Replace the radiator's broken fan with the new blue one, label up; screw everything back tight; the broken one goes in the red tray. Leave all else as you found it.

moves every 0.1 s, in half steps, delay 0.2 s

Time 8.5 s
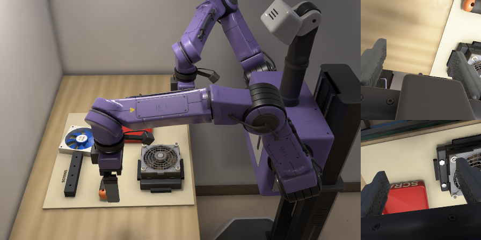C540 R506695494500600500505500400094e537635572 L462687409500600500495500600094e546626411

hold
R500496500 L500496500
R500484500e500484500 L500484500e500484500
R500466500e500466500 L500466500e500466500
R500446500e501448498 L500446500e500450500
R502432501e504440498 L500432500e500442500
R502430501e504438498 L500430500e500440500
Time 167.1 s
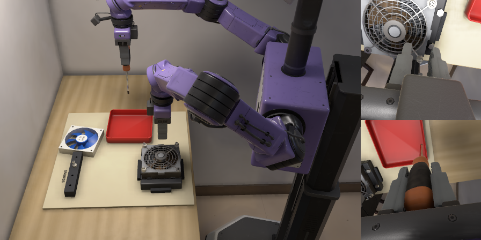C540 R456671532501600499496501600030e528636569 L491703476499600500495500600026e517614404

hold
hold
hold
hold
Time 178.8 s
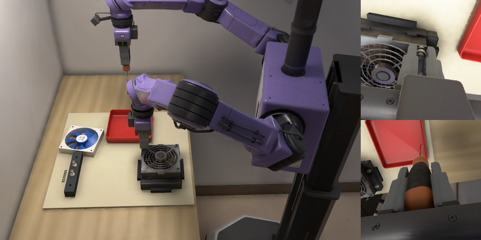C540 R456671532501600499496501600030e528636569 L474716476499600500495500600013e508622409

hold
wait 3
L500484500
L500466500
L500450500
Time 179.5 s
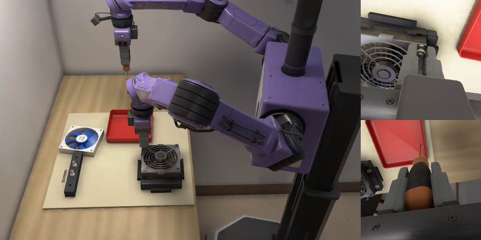C540 R456671532501600499496501600030e528636569 L474715476500600500495500600013e509622409

L501440498e518484489
L498434499
L491432492
L461450475
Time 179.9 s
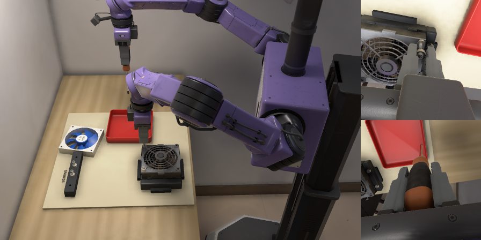C540 R456671532501600499496501600030e528636569 L474709476499600500495500600013e511620408

L429472453
L398496435498500499500e480534478
L383510425e471544478
L377514419e467550483
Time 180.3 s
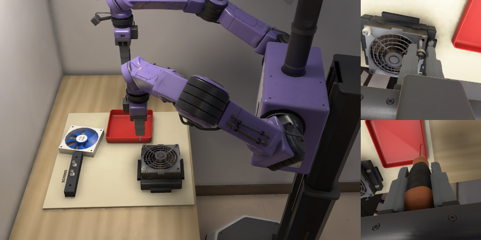C540 R456671532501600499496501600030e528636569 L470700473499600500495500600013e512618406

L375516418
L375514418
L375516418
L375516418
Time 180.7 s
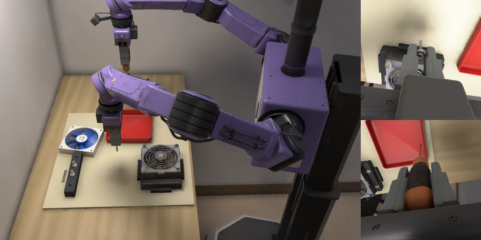C540 R456671532501600499496501600030e528636569 L452702462501600500495500600013e508626403

L378520421
L390532428
L407546440
L437556460
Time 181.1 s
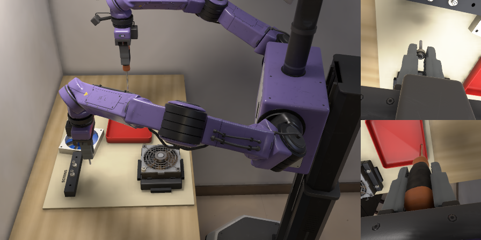C540 R456671532501600499496501600030e528636569 L433704449501600500495500600013e502633405

L464556477e480548512
L484540491
L494522498
hold
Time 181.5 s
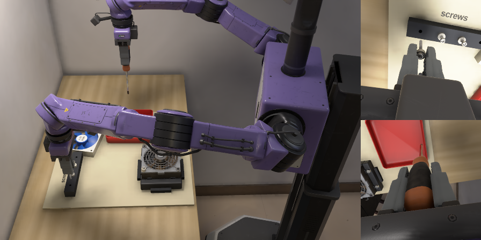C540 R456671532501600499496501600030e528636569 L421712442501600500495500600013e497643410

hold
L502502501
hold
hold
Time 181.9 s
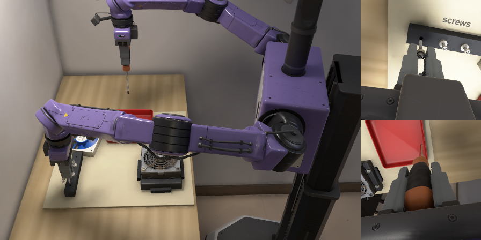C540 R456671532501600499496501600030e528636569 L420714441500600500495500600013e497645410

L500510500
L502518501
L502528501
L500530500
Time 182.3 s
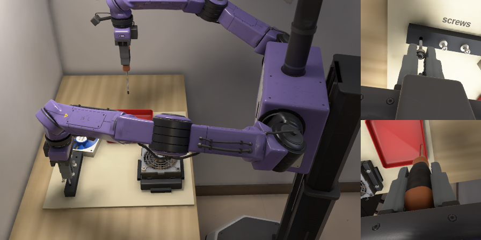C540 R456671532501600499496501600030e528636569 L420715441500600500495500600013e497645410

L500522500
hold
hold
hold
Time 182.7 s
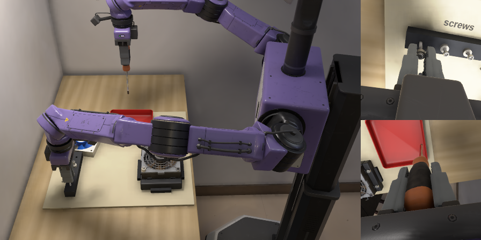C540 R456671532501600499496501600030e528636569 L420719441500600500495500600013e496646410

hold
L500514500
L500526500
L501536498
L500536500500500500513
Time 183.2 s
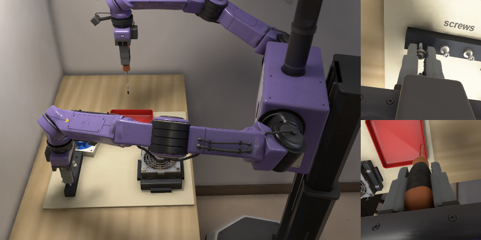C540 R456671532501600499496501600030e528636569 L420720441500600500495500600013e496647410

L500526500
hold
hold
L501498498
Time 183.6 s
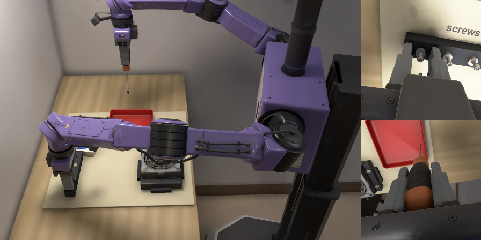C540 R456671532501600499496501600030e528636569 L420725441500600500495500600026e495649411

L501480498
L503458500
L512426502
L523402504e521448476
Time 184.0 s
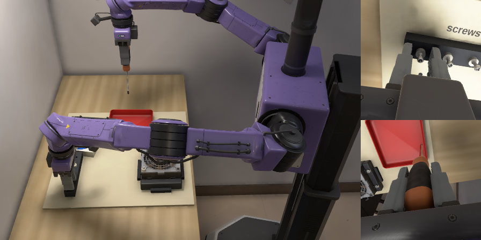C540 R456671532501600499496501600030e528636569 L420725441500600500495500600026e495649410

L546392508
L569398511
L596426513
L619458517
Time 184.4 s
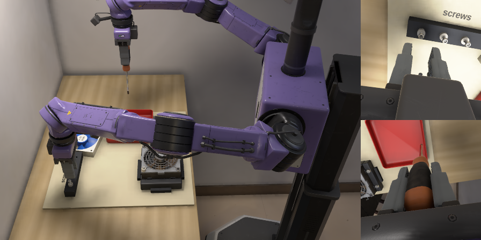C540 R456671532501600499496501600030e528636569 L424711442500600500495500600026e498642408

L635482520e559446427
L642496521
L644500522
L642500521
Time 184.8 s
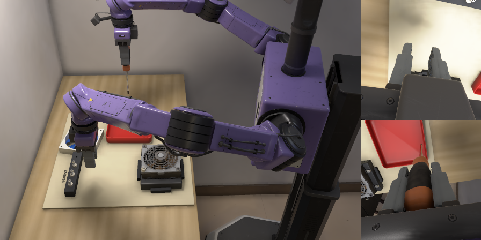C540 R456671532501600499496501600030e528636569 L441704445499600500495500600026e506631398

L639500521e553474450
L631500519
L609502516
L583502513
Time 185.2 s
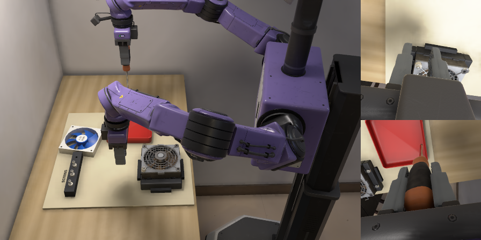C540 R456671532501600499496501600030e528636569 L462703448499600500495500600026e515625389

L552502507
hold
hold
hold
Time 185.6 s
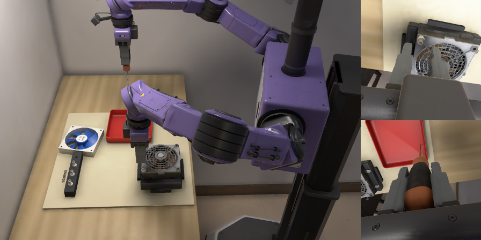C540 R456671532501600499496501600030e528636569 L475704450499600500495500600026e521623385

hold
L502518501
L502534501
L502554501
L502560501e479524500
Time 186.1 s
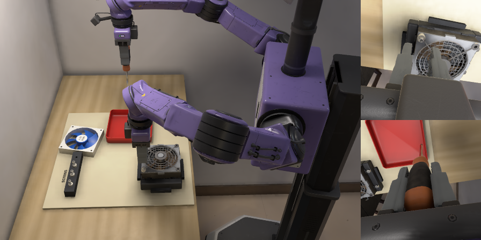C540 R456671532501600499496501600030e528636569 L475704450500600500495500600026e521622384

L500558500e479524500
L501550498
L500534500
hold
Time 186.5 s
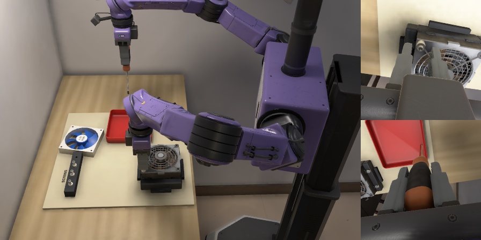C540 R456671532501600499496501600030e528636569 L476712450500600500495500600026e518625385

hold
L502502501502500501483
hold
hold
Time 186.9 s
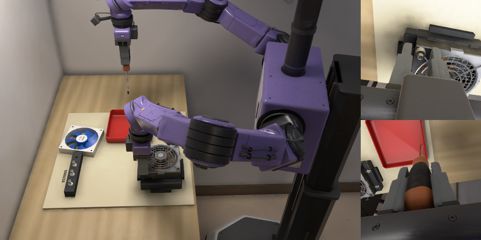C540 R456671532501600499496501600030e528636569 L475717450500600500495500600026e516627385

hold
L500498500
L500490500500500500496
L500484500500500500504
L500484500
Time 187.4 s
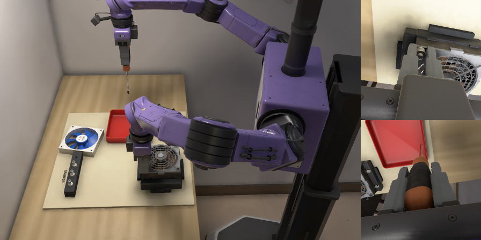C540 R456671532501600499496501600030e528636569 L476717450500600500495500600013e516627385

hold
hold
hold
hold
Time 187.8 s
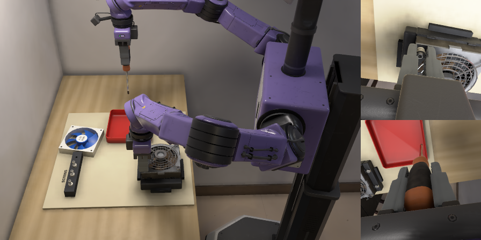C540 R456671532501600499496501600030e528636569 L476715450500600500495500600013e517626385

hold
hold
L501482498
L501468498
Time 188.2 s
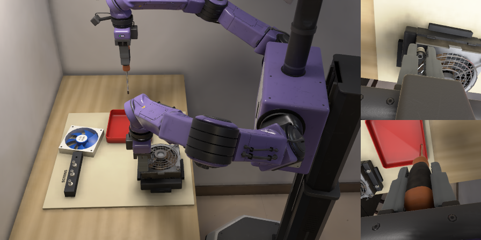C540 R456671532501600499496501600030e528636569 L476715450500600500495500600013e517626385

L500450500
L500444500
L500436500e518484497
L493434502e516484500
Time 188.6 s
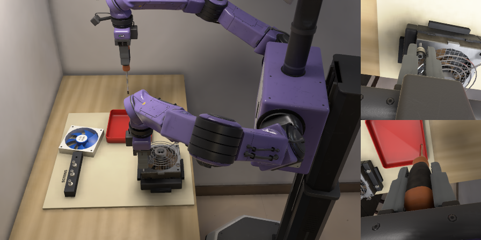C540 R456671532501600499496501600030e528636569 L475710450500600500495500600013e519625384

L461448515e492490522
L427470527e464498548
L394494541e439508575
L375508549e429520587
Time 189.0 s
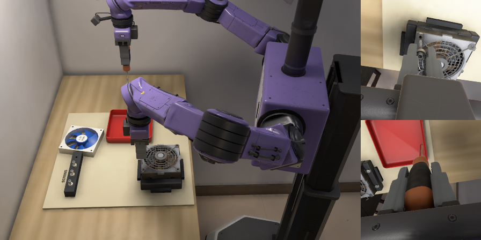C540 R456671532501600499496501600030e528636569 L473701450500600500495500600013e521622384

L367514552500500500500e427530595
L367516552e427542598
L367516552e431552604
L365516551e435562610
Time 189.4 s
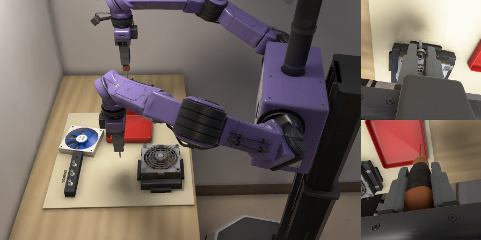C540 R456671532501600499496501600030e528636569 L455701457501600500495500600013e512624397

L364516552e440576620
L365520551e446594632
L379534547
L401548539
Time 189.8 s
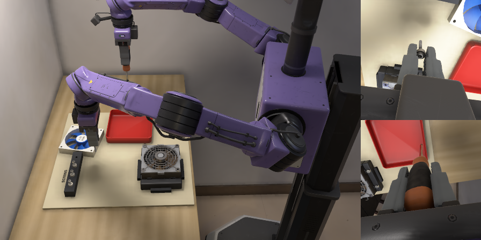C540 R456671532501600499496501600030e528636569 L434704465501600500495500600013e501633413

L436558527
L466558516
L486542504
hold
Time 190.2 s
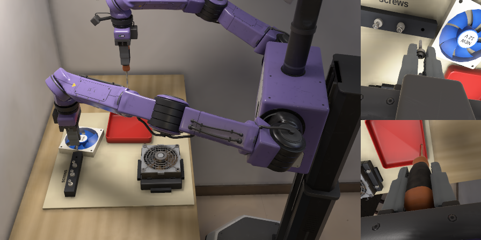C540 R456671532501600499496501600030e528636569 L420710471501600500495500600013e495650434

hold
hold
hold
hold
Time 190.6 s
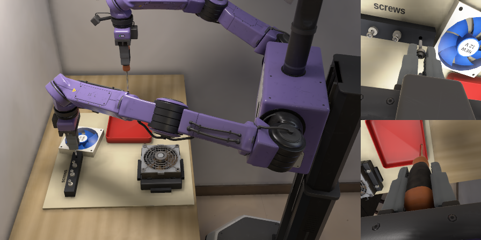C540 R456671532501600499496501600030e528636569 L419714471500600500495500600013e495654436

L500510500
L501520498
L500530500
L500530500
L502522501
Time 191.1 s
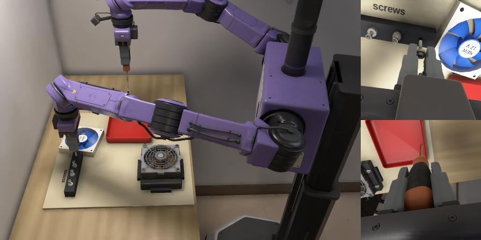C540 R456671532501600499496501600030e528636569 L419716471500600500495500600013e495655436

hold
hold
L500500500
hold
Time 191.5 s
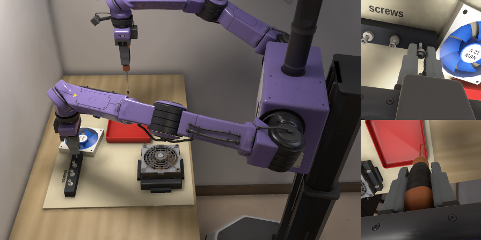C540 R456671532501600499496501600030e528636569 L419720471500600500495500600013e494656436

hold
hold
L500512500
L501526498
L501536498
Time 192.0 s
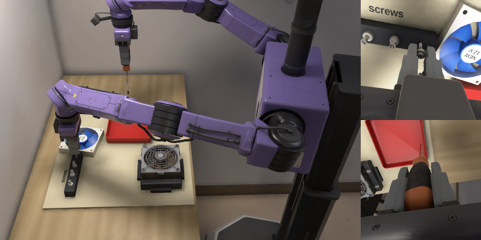C540 R456671532501600499496501600030e528636569 L419720471500600500495500600013e494656436

L501538498500500500513
L500526500
L500516500
hold
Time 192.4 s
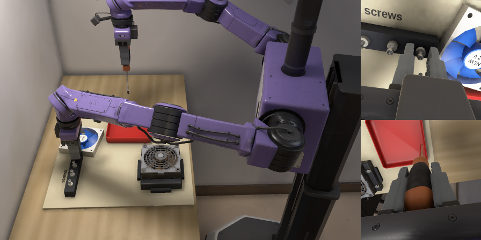C540 R456671532501600499496501600030e528636569 L419725471500600500495500600026e494658436

L500498500
L500478500
L503454500
L511422499
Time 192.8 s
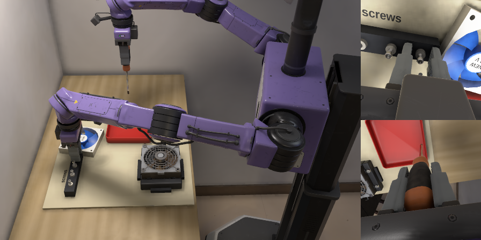C540 R456671532501600499496501600030e528636569 L419726471500600500495500600026e494659437

L524396497500502500503
L549386494500508500500e514398434
L573394491500516500504e525390411
L603424487500528500500e534394392
